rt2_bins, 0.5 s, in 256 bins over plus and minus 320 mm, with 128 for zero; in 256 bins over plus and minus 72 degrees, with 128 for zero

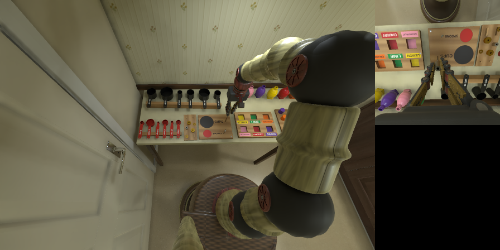R 529 2 138, -1 0 -100, -12 99 0, 13. Camera 41 198 866, 46 4 -89, 10 -100 0

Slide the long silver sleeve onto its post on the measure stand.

0 128 128 120 128 128 128 236
